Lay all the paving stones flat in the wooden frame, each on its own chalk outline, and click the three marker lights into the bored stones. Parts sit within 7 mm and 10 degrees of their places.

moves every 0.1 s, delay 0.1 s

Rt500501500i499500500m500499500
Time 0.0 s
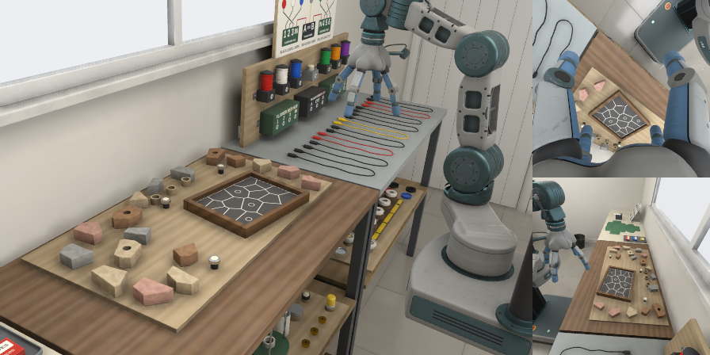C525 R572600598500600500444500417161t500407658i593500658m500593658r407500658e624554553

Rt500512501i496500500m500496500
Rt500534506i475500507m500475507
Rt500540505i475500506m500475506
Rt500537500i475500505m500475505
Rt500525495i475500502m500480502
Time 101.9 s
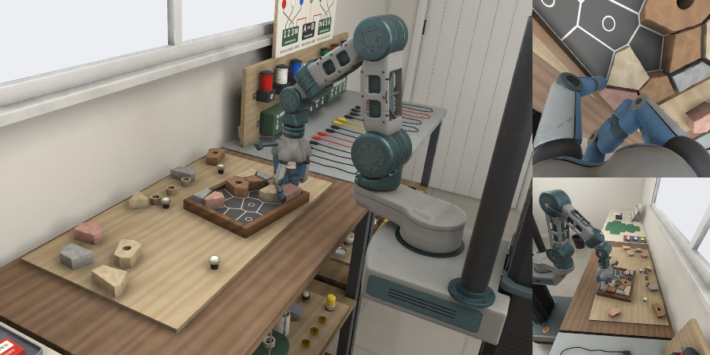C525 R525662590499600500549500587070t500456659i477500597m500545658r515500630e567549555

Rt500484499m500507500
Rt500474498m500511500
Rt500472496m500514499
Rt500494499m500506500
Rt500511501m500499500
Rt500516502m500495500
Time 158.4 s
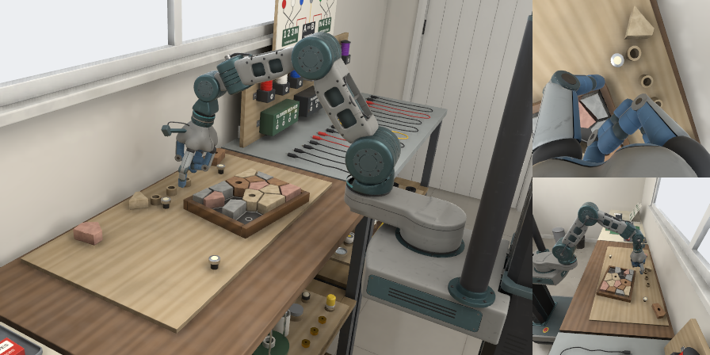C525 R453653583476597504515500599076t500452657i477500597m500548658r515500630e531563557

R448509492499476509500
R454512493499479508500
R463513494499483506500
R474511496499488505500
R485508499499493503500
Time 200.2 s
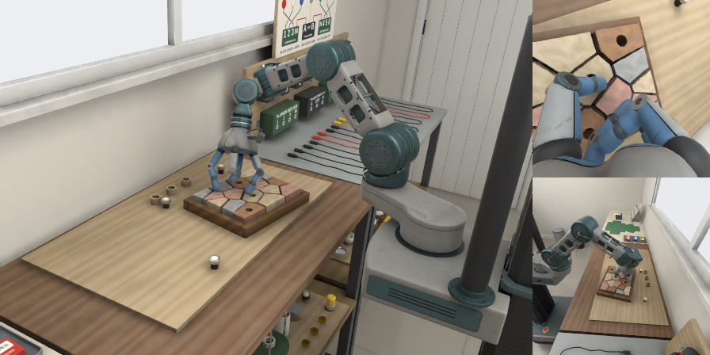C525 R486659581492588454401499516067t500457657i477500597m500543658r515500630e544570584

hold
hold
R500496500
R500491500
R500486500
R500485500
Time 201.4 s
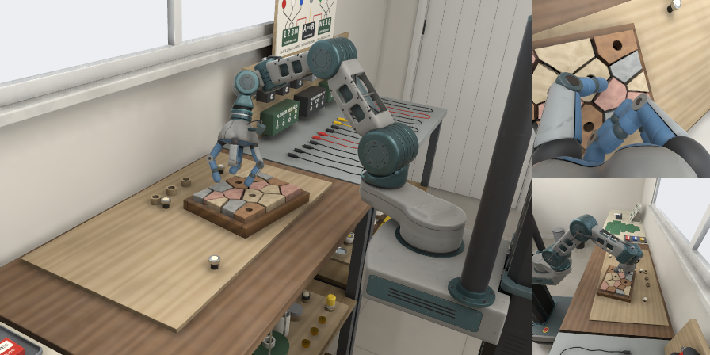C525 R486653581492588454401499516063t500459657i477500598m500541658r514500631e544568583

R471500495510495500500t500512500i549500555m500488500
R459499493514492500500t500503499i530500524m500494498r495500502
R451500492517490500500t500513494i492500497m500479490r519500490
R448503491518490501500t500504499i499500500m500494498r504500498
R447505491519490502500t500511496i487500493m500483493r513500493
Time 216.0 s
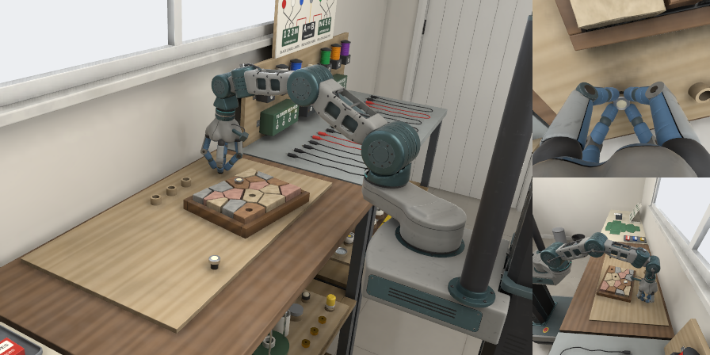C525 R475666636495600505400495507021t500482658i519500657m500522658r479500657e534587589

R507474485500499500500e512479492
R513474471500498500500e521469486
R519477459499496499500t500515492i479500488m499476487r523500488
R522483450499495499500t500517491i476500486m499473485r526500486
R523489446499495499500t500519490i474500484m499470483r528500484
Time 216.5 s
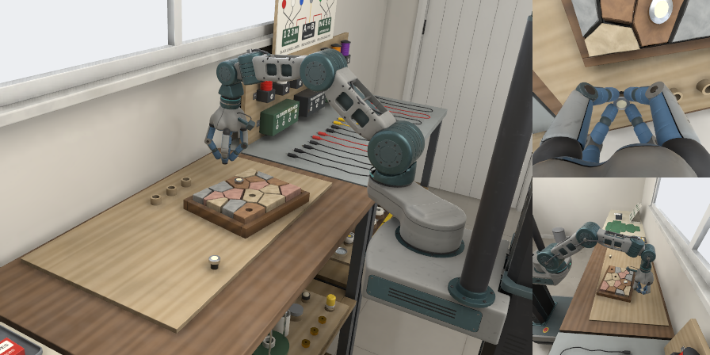C525 R480654625495600505400495504021t500482657i519500657m500522658r479500657e542574583

R524494445499495499500t500520489i472500483m499469482r530500483
R524498446498495499500m499469482
R524502446498496498500m499469482
R524503447499496498500
R521504453499496499500
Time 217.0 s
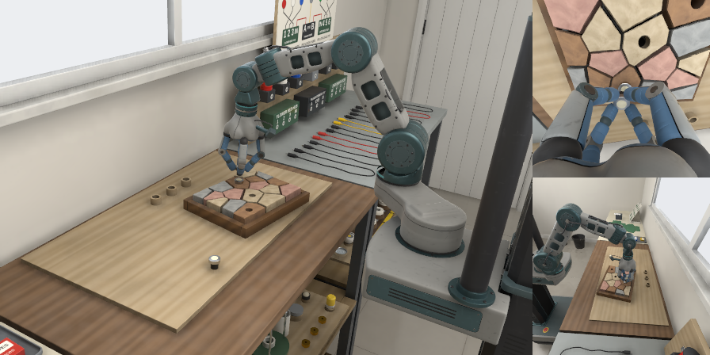C525 R492652596496600504400496495020t500482657i519500657m500522658r479500657e557559570

R517504462499496499500
R511504474
R506502484499499499500
R503501493
Ri473501483m499469481r529501482
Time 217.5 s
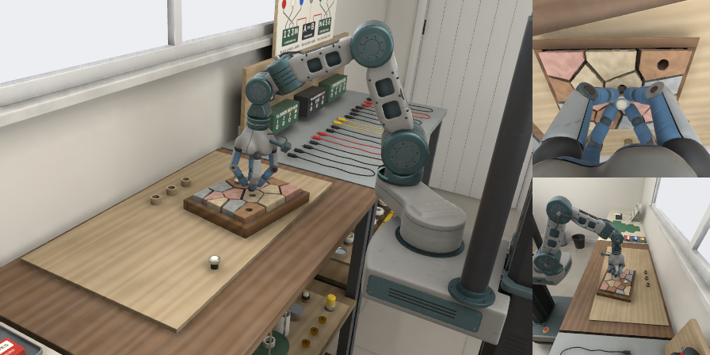C525 R500653578497600503401497490020t500482657i519500657m500522658r479500657e564554562

R500500500499499500500
hold
Ri473501483m499469481r529501482
R500501500i473501483m499469481r529501482
R501502500499500499500i473501483m499469482r529501482
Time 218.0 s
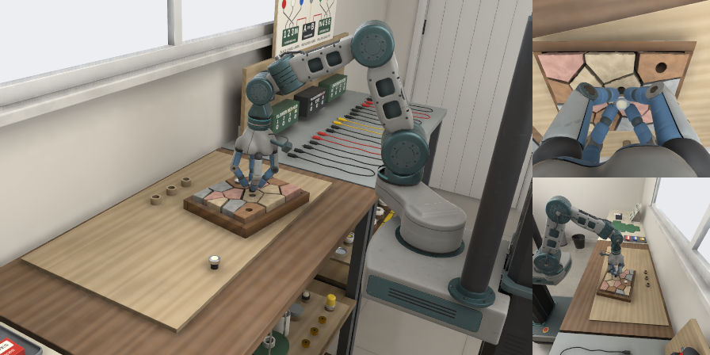C525 R500653578497600502401497489020t500482657i519500657m500522658r479500657e564554563

R501504500i473501483m499469482r530501482
R500505500i473501483m499469481r530501482
R500505500i473501483m498469481r530501482
R500505500i473501483m498469481r530501482
R500505500i473501483m498469482r530501482
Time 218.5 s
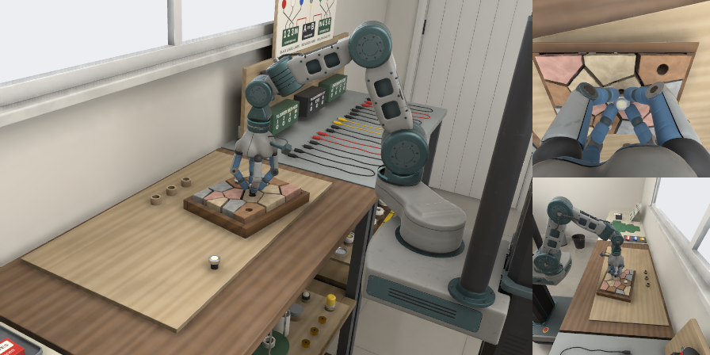C525 R500655578498600502401498489020t500482657i519500657m500522658r479500657e563555563

R500505500i473501483m498469482r530501482
R500505500i473501483m498469481r530501482
R500505500i473501483m498469481r530501482
R500506500i473501483m498469481r529501482
R500507500t500519489i473501483m498469481r529501482
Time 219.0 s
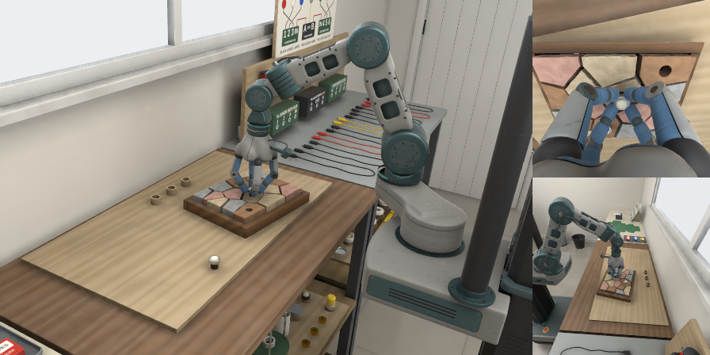C525 R500658578497600502401498489020t500482657i519500657m500522657r479500657e562555563

R500508500i473501484m498469482r530501482
R500508500i473501484m498469482r530501482
R501507500i473501484m498469482r530501482
Ri473501483m498469481r530501482
R500507500t499519490i473501483m498469481r530501482
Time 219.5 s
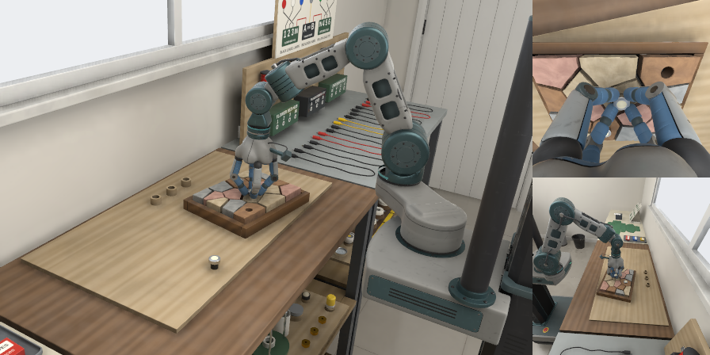C525 R500660578497600502401497489020t500483657i518500657m500522657r479500657e561556564

Ri473501483m498469481r530501482
hold
Rt500515493i479500488m500476488r523500488
R500504500t500505498i492500497m500492497r508500497
R501501500t500499500i501500500m500501500r499500500
R501500500t500497500i503500500m500503500r497500500
R500498500t500495499i505500499m500505499r495500499
R500493500t500490500i509500500m500508499r492500499
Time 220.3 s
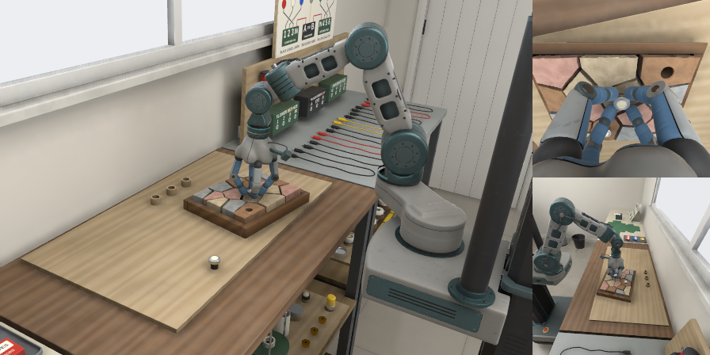C525 R501659578498600502401498489028t500479657i522500657m500526658r476500658e562556564

R500488500m500506499r494500499
R501487500i505500501m500502500r497500500
R503490500499500499500m500499500
R507494501
R511497502
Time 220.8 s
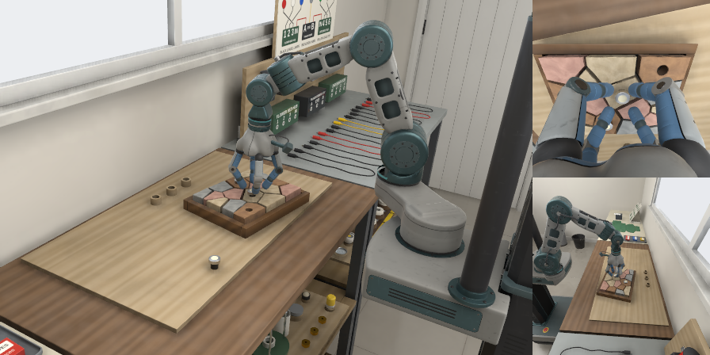C525 R502654578498600501401498489040t500471657i529500658m500530657r470500657e565554563

R513500502500500499500
R512501502499500498500
R507502501
R504502500
hold
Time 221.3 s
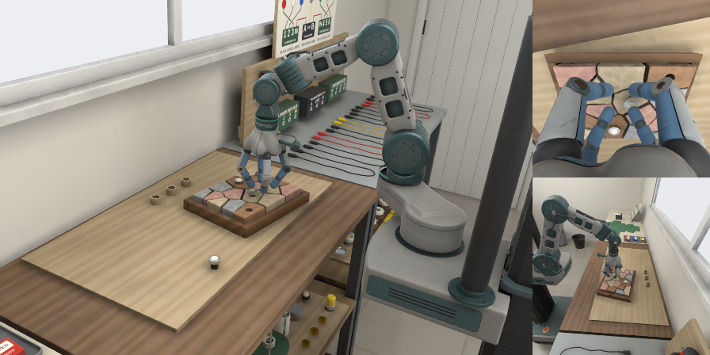C525 R507654579500600500401500489040t500471657i529500658m500529657r471500657e568553564

hold
hold
R499503501
R499506501
R499509501
R500510500
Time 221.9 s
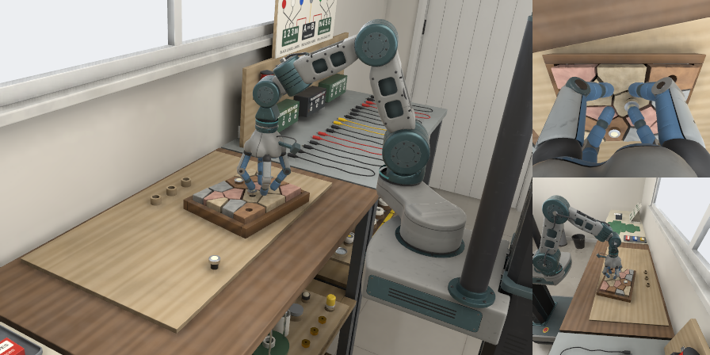C525 R506656579499600500401499489038t500471657i529500658m500528656r471500657e567554564

R502512500
R502514500m500502502
R503515500
R504516500500501497500m500505505
R504516500m500507506
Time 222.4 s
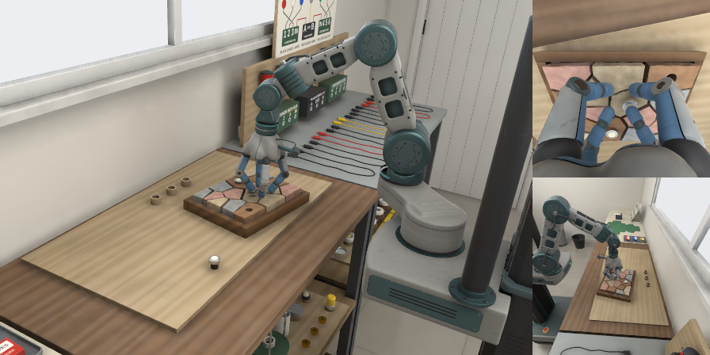C525 R505658579496600500401497489035t500471657i529500658m500524653r471500657e566554564

R503514500m500509506
Rm500511507
Rm500513508
Rm500514508
Rm500515508
R504511501m500517508
R504499501m500518509
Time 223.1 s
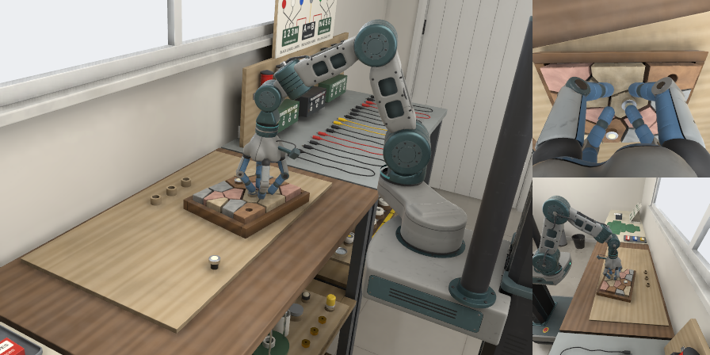C525 R505658579496600500401496490033t500471657i529500658m500523655r471500657e566554564

R503485499m500519508
R498478493500502497500m500516506
R494478484500504498500m500499499
R489486470500508499500m500491495
R484494457500512500500m500489495e491500487
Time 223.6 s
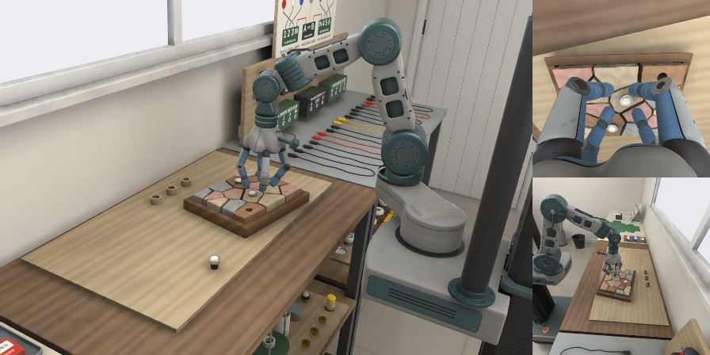C525 R505650574500600500400500494049t500471657i529500658m500538662r471500657e568552561

R480499448500514500500e486502485
R480500446500515500500
R479501445500515500500
R479500444500516500500
R480502444500516500500
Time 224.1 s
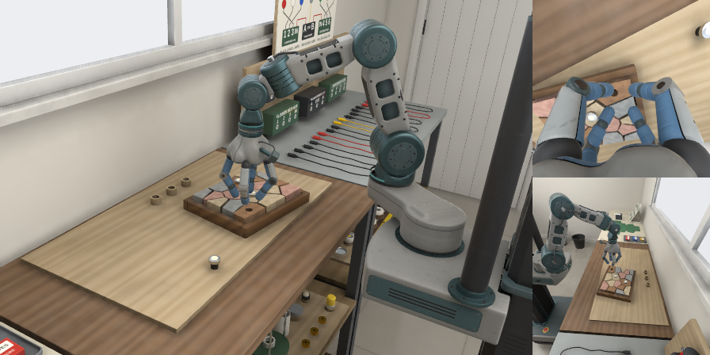C525 R494649546500600501402500521040t500471657i529500658m500530658r471500657e558553550

R480505444499515500500
R479510444499515500500
R480514446500515500500
R482518452500514501500
R486519461499511501500
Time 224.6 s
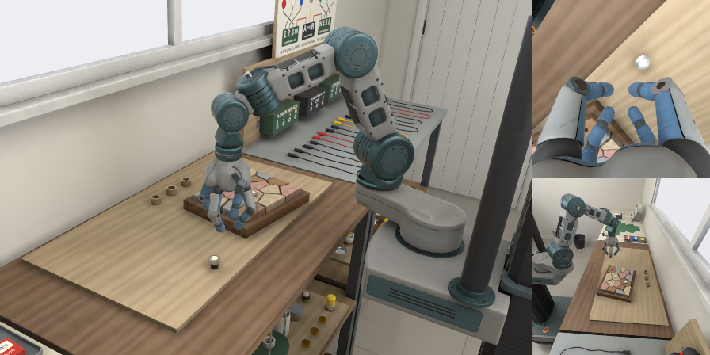C525 R484654517501600501412500547040t500471657i529500658m500530658r471500657e543557536

R490516474499507501500
R494513485500504500500
R497507494500502501500
hold
hold
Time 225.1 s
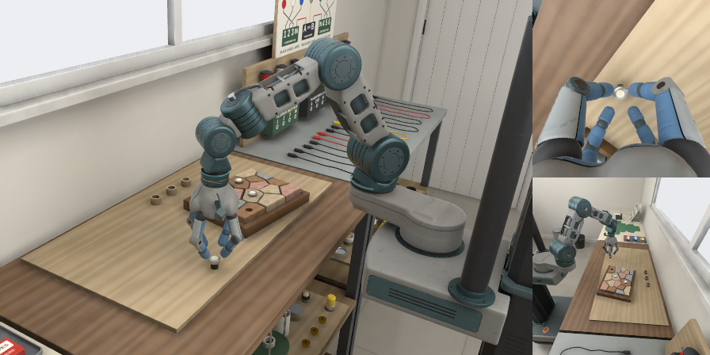C525 R479661507500600501417500556040t500471657i529500658m500530658r471500657e538560530

hold
R501505499
R501510500499500499500
R501514500
R500515501
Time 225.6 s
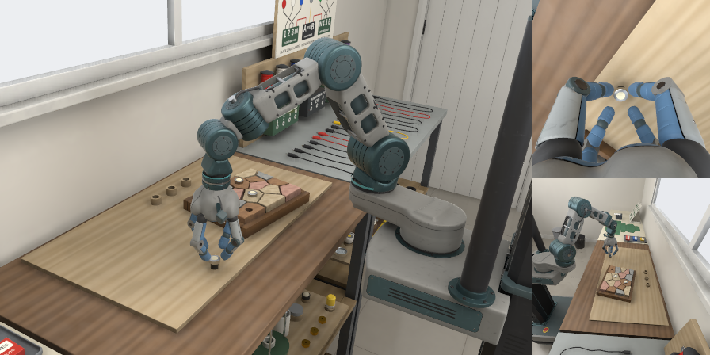C525 R480663507500600500417501556040t500471657i529500658m500530658r471500657e536561530

R501512500
R501507500
R500503500
R500501500
hold
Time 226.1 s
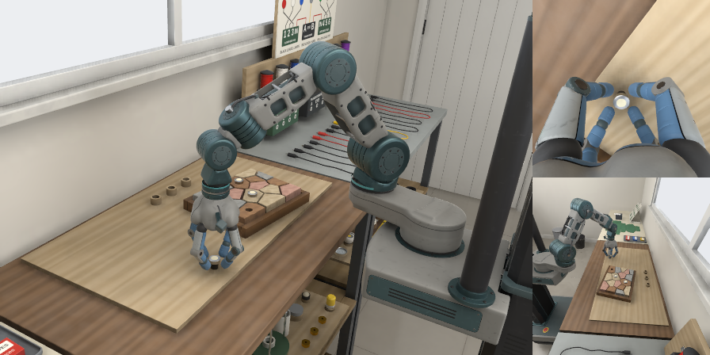C525 R480668507501600500417501556040t500471657i529500658m500530658r471500657e535562530

hold
Rt500504500i495500499m500494499r504500500
Ri495500499
Rt500504500i495500500m500494500r504500500
Rt500504500i496500500m500495500r504500500
Rt500504500i496500500m500496500r504500500
